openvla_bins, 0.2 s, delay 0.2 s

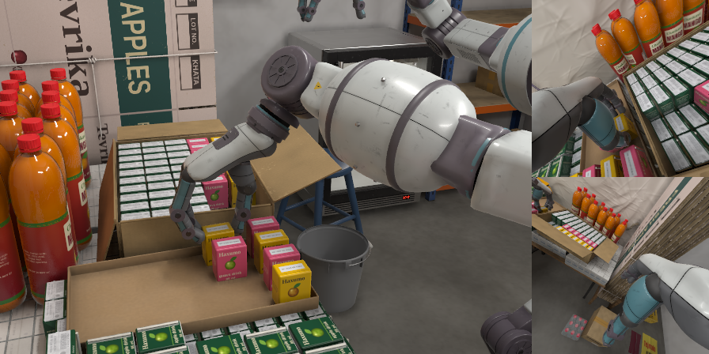R 170 -408 1384, 0 91 41, -96 11 -24, 119, tips 21 -14 152, 30 130 154, 6 130 155. L -78 74 852, -3 92 40, 95 -9 29, 42, tips 21 -24 153, 34 -87 155, 9 -87 155. Base. Camera 622, 0 -91 -41

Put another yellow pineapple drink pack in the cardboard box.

128 128 128 128 128 128 255 128 128 128 128 128 128 128 128 128 128 110 120 128 128 128 58 128 128 128 128 128 128 128 128 128 128 128 128
